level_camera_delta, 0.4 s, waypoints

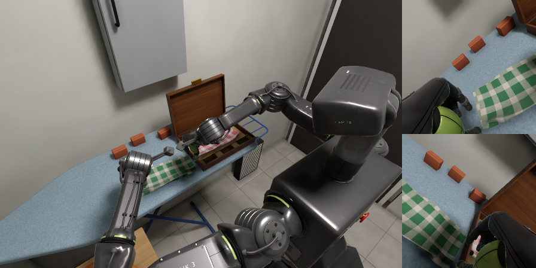R -44 648 589, 0 100 0, -57 0 82, 17, tips 15 25 124, 15 70 125, 7 43 74, -10 40 66, -22 39 59. L -219 648 471, 0 100 -1, 57 0 -82, 17, tips 15 -25 125, 15 -69 126, 6 -43 74, -10 -40 66, -21 -39 60. Base. Camera 1626, -1 67 74, 100 1 0

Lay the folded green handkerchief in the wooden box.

R510551476499510500499t500500500i500500500r500500500l500500500 L499553495500511500499t500500500i500500500m500500500r500500500l500500500 B500500500
